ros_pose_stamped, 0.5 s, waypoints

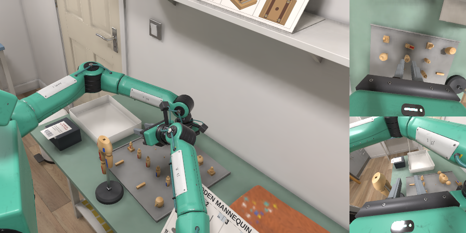R 521 201 1083, -30 85 -42, 94 33 -1, 36. L 703 192 915, 6 -20 -98, -96 -29 0, 20. Base. Camera 247 -639 1795, 34 73 -60, 92 -39 5
right_pose: {position: {x: 0.5214, y: 0.2007, z: 1.0831}, orientation: {x: -0.489, y: -0.686, z: -0.308, w: 0.442}}
right_gripper: {position: 0.0360}
left_pose: {position: {x: 0.7029, y: 0.1924, z: 0.9150}, orientation: {x: 0.797, y: -0.594, z: 0.085, w: 0.062}}
left_gripper: {position: 0.0199}
base: {forward: 0.0000, left: 0.0000, turn_left: 0.000}

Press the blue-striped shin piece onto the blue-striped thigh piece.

right_pose: {position: {x: 0.5203, y: 0.2023, z: 1.0831}, orientation: {x: -0.489, y: -0.686, z: -0.308, w: 0.442}}
left_pose: {position: {x: 0.7032, y: 0.1921, z: 0.9107}, orientation: {x: 0.798, y: -0.594, z: 0.082, w: 0.060}}
base: {forward: 0.0001, left: 0.0001, turn_left: 0.000}
